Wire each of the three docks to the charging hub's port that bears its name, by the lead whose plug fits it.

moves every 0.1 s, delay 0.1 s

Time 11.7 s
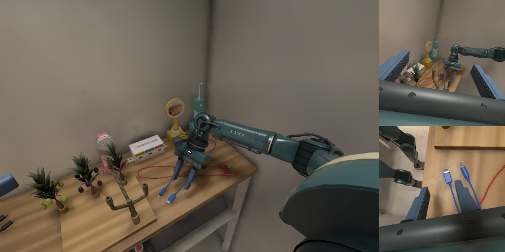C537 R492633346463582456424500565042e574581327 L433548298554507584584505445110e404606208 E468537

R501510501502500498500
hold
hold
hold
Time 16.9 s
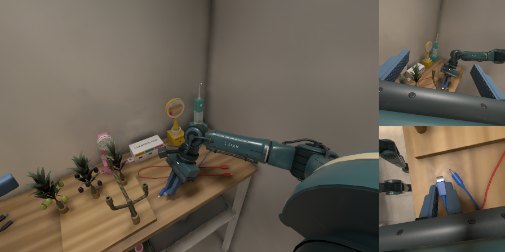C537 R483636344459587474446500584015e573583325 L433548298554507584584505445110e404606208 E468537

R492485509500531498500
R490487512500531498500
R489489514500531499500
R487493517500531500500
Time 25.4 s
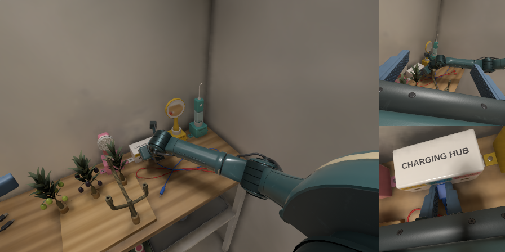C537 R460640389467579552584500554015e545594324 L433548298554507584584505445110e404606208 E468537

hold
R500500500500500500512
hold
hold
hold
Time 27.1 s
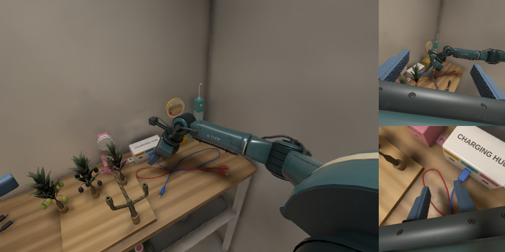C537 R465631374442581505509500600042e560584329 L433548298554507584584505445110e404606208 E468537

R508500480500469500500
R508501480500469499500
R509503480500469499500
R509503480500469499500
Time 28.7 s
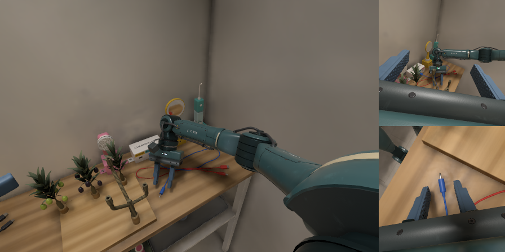C537 R476640351486582445403501526042e541580333 L433548298554507584584505445110e404606208 E468537

R500500500500500500483
R500501498
R499503496501500500500
R499504495501501500500
R499504496
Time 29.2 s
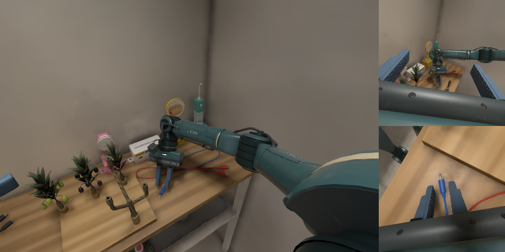C537 R476641350486583446403500526025e541581333 L433548298554507584584505445110e404606208 E468537

R500504498
R500505499
R500506500
R500507500
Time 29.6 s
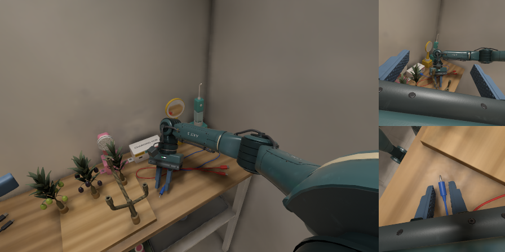C537 R476642349485583446404500527025e542582332 L433548298554507584584505445110e404606208 E468537

R500506500
R500506500
R500506500
R500506500
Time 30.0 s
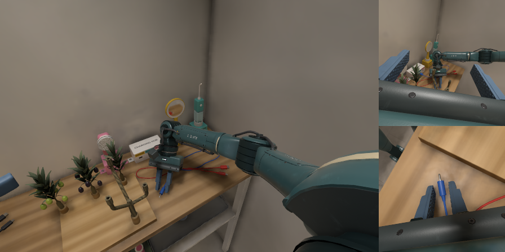C537 R476645349485583446404500527025e541582332 L433548298554507584584505445110e404606208 E468537

R500500500
hold
hold
hold
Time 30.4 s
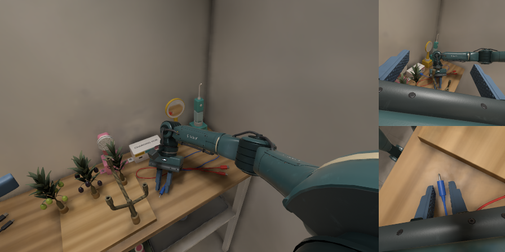C537 R476645349485583446404500527025e541582332 L433548298554507584584505445110e404606208 E468537

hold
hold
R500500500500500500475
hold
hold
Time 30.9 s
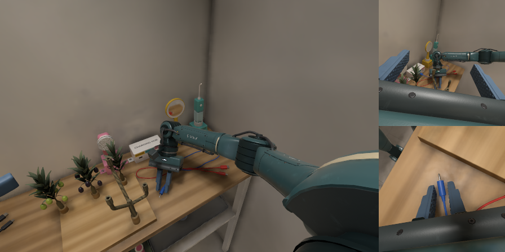C537 R476645349485583446404500527017e541582332 L433548298554507584584505445110e404606208 E468537

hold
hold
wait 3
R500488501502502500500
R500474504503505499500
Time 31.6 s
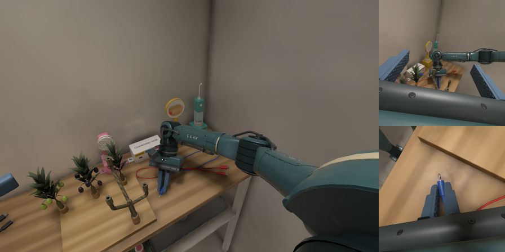C537 R476645349485583446404500527010e541582332 L433548298554507584584505445110e404606208 E468537

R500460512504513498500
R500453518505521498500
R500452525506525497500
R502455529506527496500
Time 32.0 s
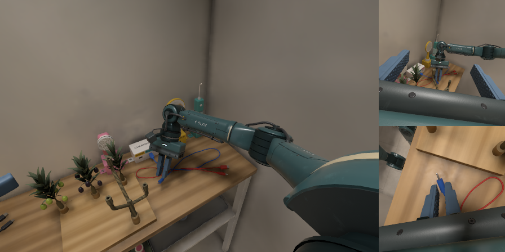C537 R476628355476587457412500548009e550578335 L433548298554507584584505445110e404606208 E468537

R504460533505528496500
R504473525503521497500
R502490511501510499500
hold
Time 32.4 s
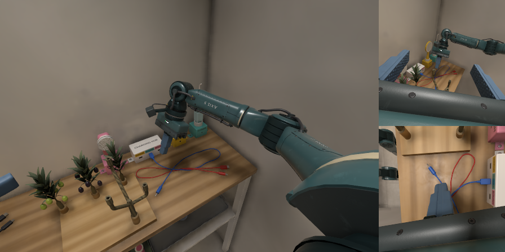C537 R477614366469591471433500574000e556570337 L433548298554507584584505445110e404606208 E468537

hold
R500500500
R499503498500498500540
R498510494499495501540
R496519488498489502540
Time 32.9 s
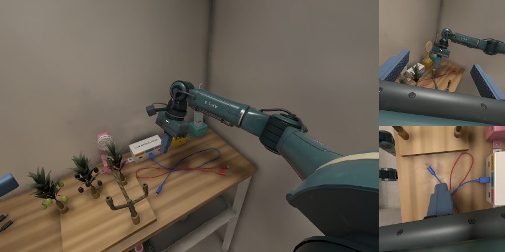C537 R477614366468591472433500574000e556570337 L433548298554507584584505445110e404606208 E468537

R494527483496483503534
R493532480495479504500
R493533479495478504500
R495532481495479503500
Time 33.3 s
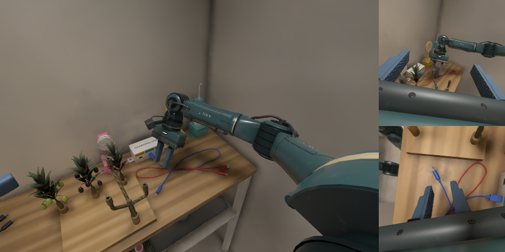C537 R475624360472588461418500557035e551575336 L433548298554507584584505445110e404606208 E468537

R496529484495482502500
R498525489496486502500
R499519494498490501500
R500512498499494500500
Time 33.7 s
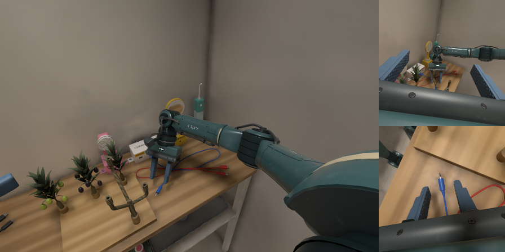C537 R473637353481583448406500534042e541579334 L433548298554507584584505445110e404606208 E468537

hold
R500501500500500500500
hold
hold
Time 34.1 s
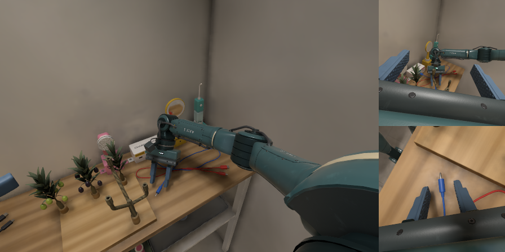C537 R473640352484583446404500528042e538579333 L433548298554507584584505445110e404606208 E468537

R500501500500501500483
R500502498500503500500
R500503496500505500500
R500503496500505500500
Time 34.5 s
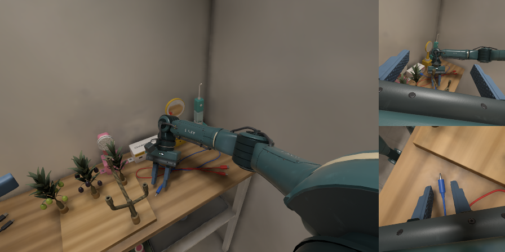C537 R473641352483583447405500531027e539580333 L433548298554507584584505445110e404606208 E468537

R500504497500504500500
R499505498
R500506499500501500500
R500506500
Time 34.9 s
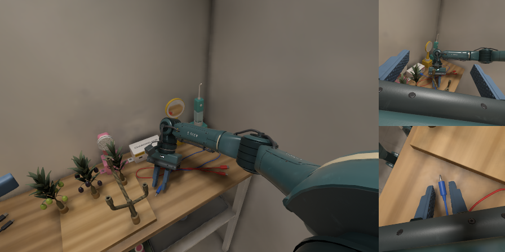C537 R473642350480583448407500536025e542581332 L433548298554507584584505445110e404606208 E468537

R500506500
R500506500
R500506500
R500506500
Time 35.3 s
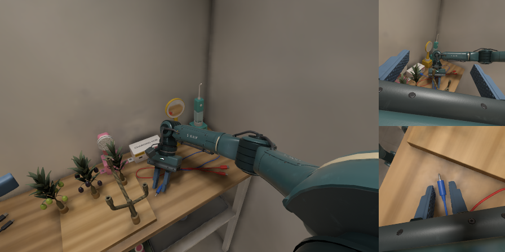C537 R473645350480583448407500536025e541582332 L433548298554507584584505445110e404606208 E468537

R500500500
hold
hold
hold
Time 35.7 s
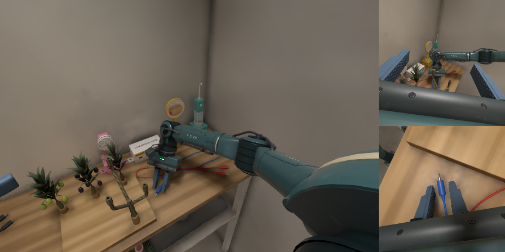C537 R473645350480583448407500536025e541582332 L433548298554507584584505445110e404606208 E468537

hold
hold
R500500500500500500475
hold
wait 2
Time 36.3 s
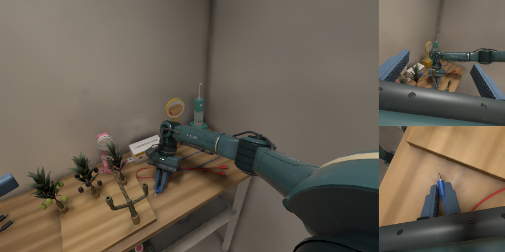C537 R473645350480583448407500536011e541582332 L433548298554507584584505445110e404606208 E468537

hold
hold
R501488501501502500500
R501475504502505499500
R501464509503515498500
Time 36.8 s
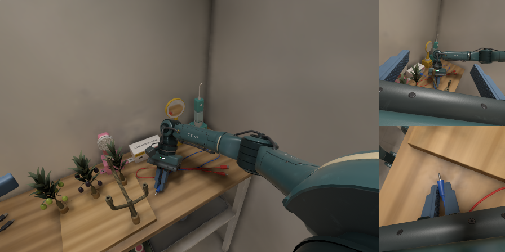C537 R473642351479584449407500538010e542582332 L433548298554507584584505445110e404606208 E468537

R501460515503524498500
R503459522504529498500
R505463527503530497500
R508468533503531497500
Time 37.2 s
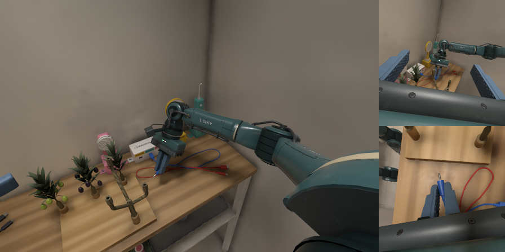C537 R474626358467587463426500567010e553577334 L433548298554507584584505445110e404606208 E468537

R511473537503531497500
R515479540502530497500
R517484541501530497500
R521491543500531498500
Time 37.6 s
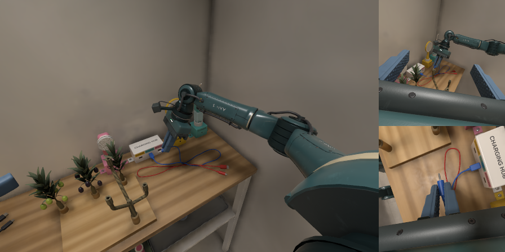C537 R479615374458589483462500592010e561571336 L433548298554507584584505445110e404606208 E468537

R524498543500531499500
R527504542501531500500
R529509539501530501500
R532514534501530502500
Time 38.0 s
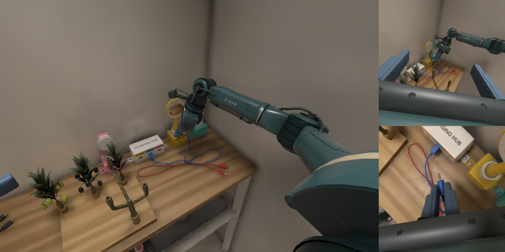C537 R490615391456590503506500600010e566569336 L433548298554507584584505445110e404606208 E468537

R534519532501530502500
R535521529502530503500
R535523526502530504500
R536526523503530504500
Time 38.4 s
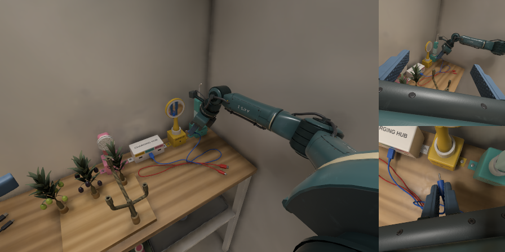C537 R504623404458588523548500588010e573570333 L433548298554507584584505445110e404606208 E468537

R535527520504529504500
R531526518504527503500
R525524516503522502500
R515521514502513501500
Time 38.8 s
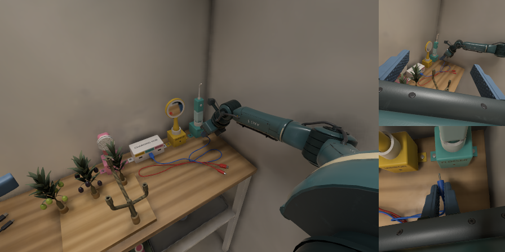C537 R518634413466584543579500562010e579573328 L433548298554507584584505445110e404606208 E468537

R508517512501505501500
R502509507
hold
hold
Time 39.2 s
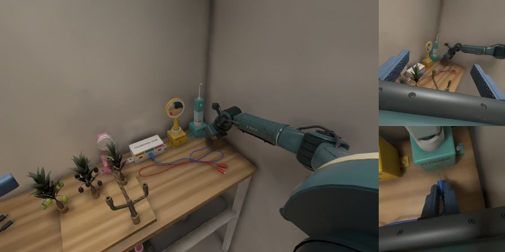C537 R521640417469583546583500556010e577576328 L433548298554507584584505445110e404606208 E468537

hold
hold
R499501502500501500500
R497501504
R496502504501502500500
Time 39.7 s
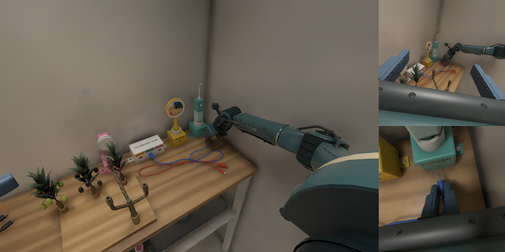C537 R521640417469583546583500555010e576576328 L433548298554507584584505445110e404606208 E468537

R497501504
R497501504
R497500504
R498500503
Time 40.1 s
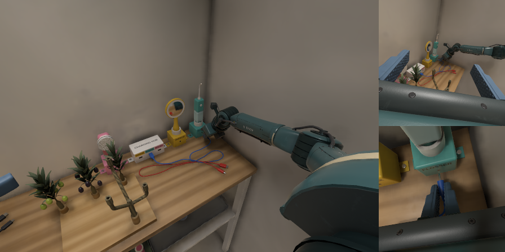C537 R519640419470583548584500554010e574577329 L433548298554507584584505445110e404606208 E468537

R499500503
R499500503
R498500503
R498500503
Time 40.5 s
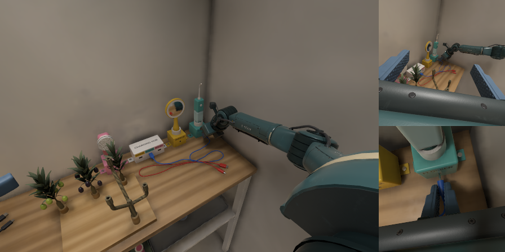C537 R518640420470583548584500554010e572577330 L433548298554507584584505445110e404606208 E468537

R497499503
R496499504
R495499506
R495499506
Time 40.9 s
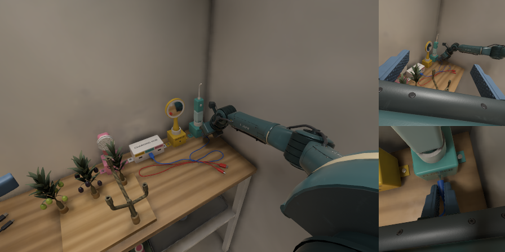C537 R518640421470583547584500554010e570577331 L433548298554507584584505445110e404606208 E468537

R495499506
R494500507
R493500509
R492499510
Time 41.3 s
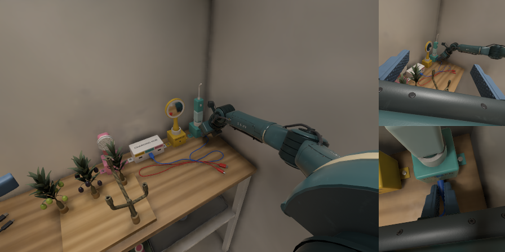C537 R517640423471584547584500554010e567577332 L433548298554507584584505445110e404606209 E468537

R492499510
R492499510
R491499512502500502500
R490499514
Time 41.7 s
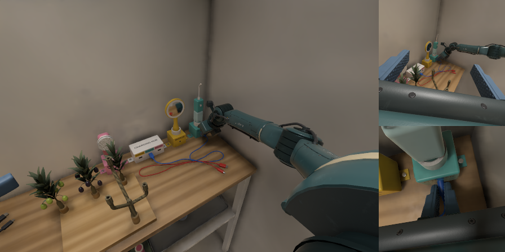C537 R516641424471584546584499554010e564577333 L433548298554506584584505445110e404606209 E468537

R489499515
R489499514
R488499516
R487499518
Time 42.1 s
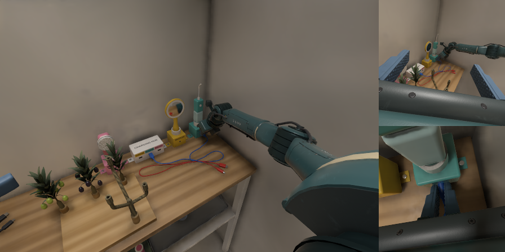C537 R515641425471585544584500554011e561577335 L433548298554506584584506445110e404606209 E468537

R499504503500500500500
hold
hold
hold
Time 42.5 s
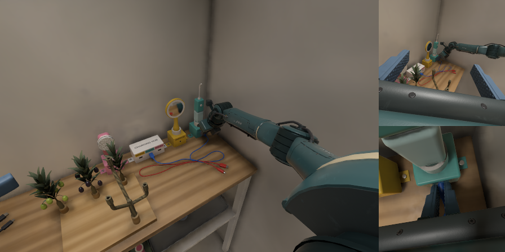C537 R516641424472586543584500554010e563576333 L433548298554507584584505445110e404606208 E468537

hold
hold
R498503502
R499503501
hold
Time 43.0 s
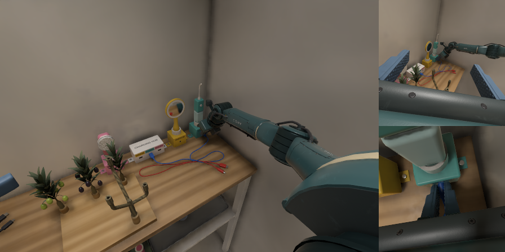C537 R516641424472586544584500554010e562576334 L433548298554507584584505445110e404606209 E468537

hold
R500501500
hold
hold
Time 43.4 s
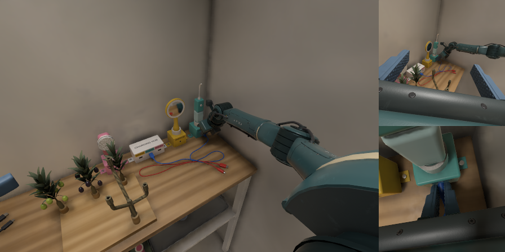C537 R516641424472585544584500554010e563576333 L433548298554507584584505445110e404606208 E468537

hold
R500501500500500500513
hold
hold
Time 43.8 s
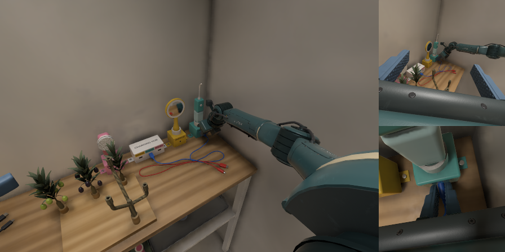C537 R516641424472585544584500554017e563576333 L433548298554507584584505445110e404606208 E468537

hold
R500499500
R500493495500498500500
R499485488500494500540
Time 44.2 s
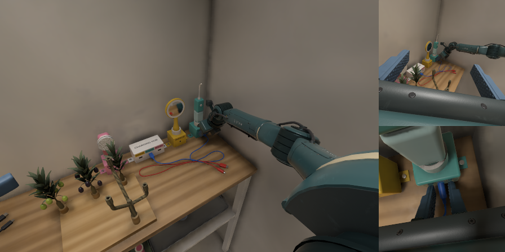C537 R516641424471585544584500554023e563576333 L433548298554507584584505445110e404606208 E468537

R492481475501486500540
R482482462501478501540
R473488456501474502536
R469494455501472502500
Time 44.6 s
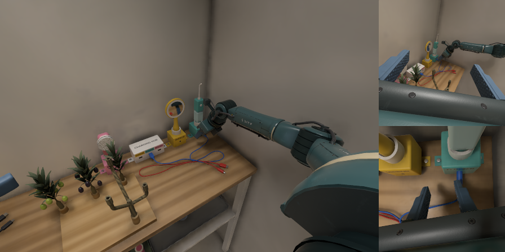C537 R511633412462584538569499572047e574575330 L433548298554507584584505445110e404606208 E468537

R466498456501472502500
R466499457501472503500
R465500457500473503500
R465500457500473504500
